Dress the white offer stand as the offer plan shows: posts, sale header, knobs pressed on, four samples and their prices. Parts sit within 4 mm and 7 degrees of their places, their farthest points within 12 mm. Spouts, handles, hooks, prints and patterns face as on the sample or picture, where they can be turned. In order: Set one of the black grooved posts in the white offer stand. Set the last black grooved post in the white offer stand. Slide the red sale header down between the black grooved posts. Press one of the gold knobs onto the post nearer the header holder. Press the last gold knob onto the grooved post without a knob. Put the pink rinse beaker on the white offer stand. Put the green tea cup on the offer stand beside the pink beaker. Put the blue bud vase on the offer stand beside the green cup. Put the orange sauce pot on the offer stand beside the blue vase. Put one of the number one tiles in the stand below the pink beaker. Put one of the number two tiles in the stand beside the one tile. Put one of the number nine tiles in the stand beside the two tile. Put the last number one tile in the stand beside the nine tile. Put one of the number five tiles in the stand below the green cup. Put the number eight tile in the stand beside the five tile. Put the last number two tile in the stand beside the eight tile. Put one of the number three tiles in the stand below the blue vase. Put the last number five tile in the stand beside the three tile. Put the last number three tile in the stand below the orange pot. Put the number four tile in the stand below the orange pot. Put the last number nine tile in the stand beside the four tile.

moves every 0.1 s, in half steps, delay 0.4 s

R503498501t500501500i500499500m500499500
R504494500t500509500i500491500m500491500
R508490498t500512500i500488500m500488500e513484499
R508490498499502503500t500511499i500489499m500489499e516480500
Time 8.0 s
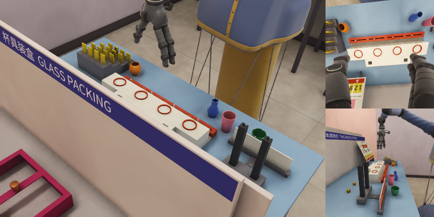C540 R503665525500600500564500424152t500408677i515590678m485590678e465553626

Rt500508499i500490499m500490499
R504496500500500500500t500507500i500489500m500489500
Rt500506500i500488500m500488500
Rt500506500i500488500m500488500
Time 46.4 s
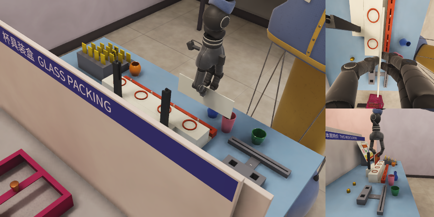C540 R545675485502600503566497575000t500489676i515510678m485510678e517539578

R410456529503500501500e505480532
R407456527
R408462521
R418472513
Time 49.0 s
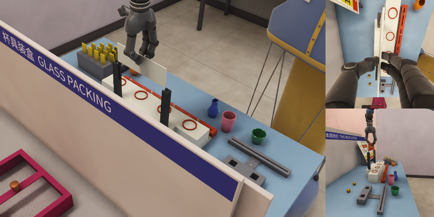C540 R493658498502600504566496575000t500489676i515510678m485510678e516533597

R503510501e487524498
R502506499e489520497
R502502499e494514497
R504498500
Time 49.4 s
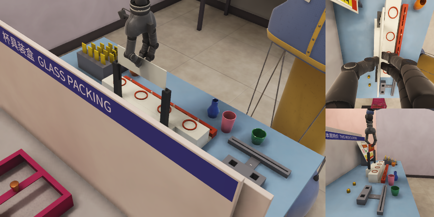C540 R493660498502600504566496575000t500489676i515510678m485510678e516534597

hold
hold
hold
hold
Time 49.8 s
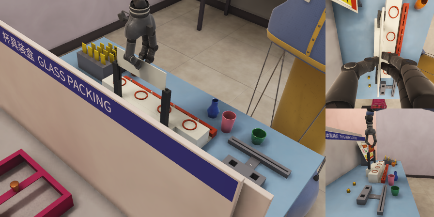C540 R493662498502600504566496575000t500489676i515510678m485510678e514537597

hold
R501496502
hold
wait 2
R504510500
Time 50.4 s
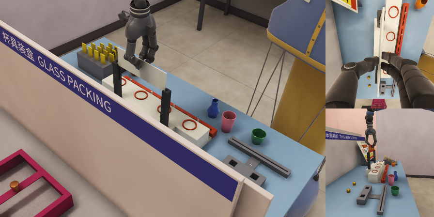C540 R493662498502600504566496575000t500489676i515510678m485510678e514537597

R504522500
R503532498
R502538499
R503542501
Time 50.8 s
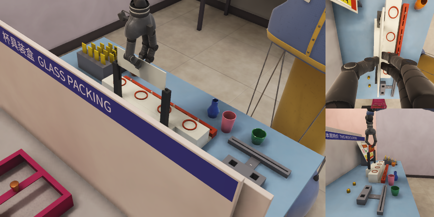C540 R493662498502600504566496575000t500489676i515510678m485510678e514537597

R503540501e481540495
R504532500e478546499
R504524500e481542499
R504518500e487530498
